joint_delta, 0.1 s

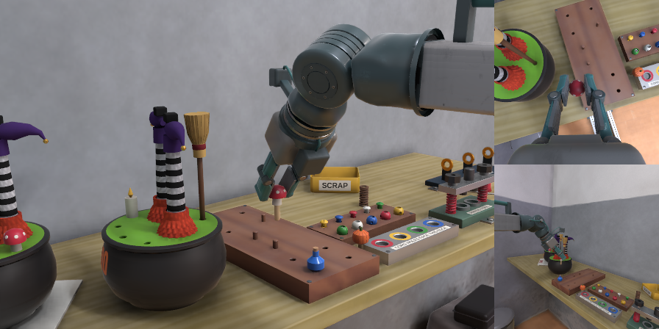R joints -15 92 128 125 -23 -58 -143, 882 147 932, 63 -17 -76, -26 -97 0, 24. Torso joints 586. Camera 315 629 1152, 77 -59 -24, -61 -79 -3

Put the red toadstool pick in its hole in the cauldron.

R438513519519411408669476
